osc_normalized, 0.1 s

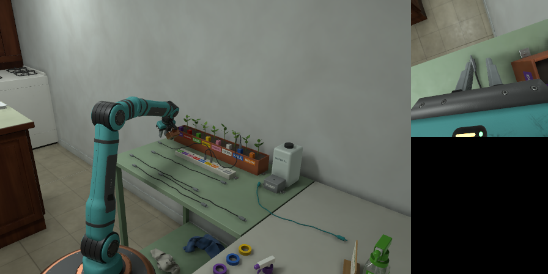R 666 443 62, 3 50 -87, 100 2 5, 27. Base. Camera -296 -1232 816, 57 73 -37, 79 -61 1

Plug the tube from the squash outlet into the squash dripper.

[-0.019, 0.007, -0.057, 0.000, 0.012, 0.016, 0.51, 0.000, 0.000, 0.000]
